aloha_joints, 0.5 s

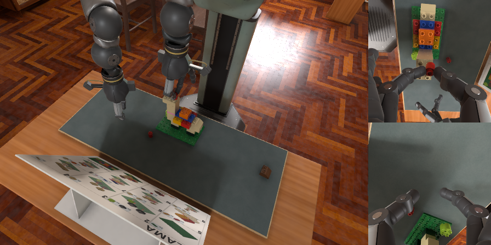R joints 106 23 -126 91 -59 14 -54, 571 -152 89, 1 1 -100, -85 -52 -1, 29, tips 0 -25 145, 23 102 129, 0 22 147, -23 102 129. L joints 114 11 -111 100 -70 20 -3, 498 15 199, 1 0 -100, 100 -1 1, 9, tips 0 15 144, 23 -80 144, 0 -12 146, -23 -84 143. Torso joints 673. Base. Camera 922 233 688, -55 -23 -80, -45 89 5
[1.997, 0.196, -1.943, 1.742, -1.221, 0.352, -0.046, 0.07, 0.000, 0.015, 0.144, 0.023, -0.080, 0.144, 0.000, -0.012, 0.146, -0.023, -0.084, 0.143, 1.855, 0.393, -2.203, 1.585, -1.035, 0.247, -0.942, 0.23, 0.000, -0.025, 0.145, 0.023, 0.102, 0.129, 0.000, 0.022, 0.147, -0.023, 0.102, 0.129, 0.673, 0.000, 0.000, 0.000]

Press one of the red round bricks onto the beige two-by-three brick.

[1.994, 0.190, -1.937, 1.743, -1.220, 0.351, -0.039, 0.00, 0.000, -0.006, 0.134, 0.023, -0.078, 0.145, 0.000, 0.020, 0.127, -0.023, -0.089, 0.140, 1.855, 0.394, -2.203, 1.586, -1.034, 0.247, -0.941, 0.24, 0.000, -0.025, 0.145, 0.023, 0.102, 0.129, 0.000, 0.023, 0.147, -0.023, 0.102, 0.129, 0.673, 0.000, 0.000, 0.000]
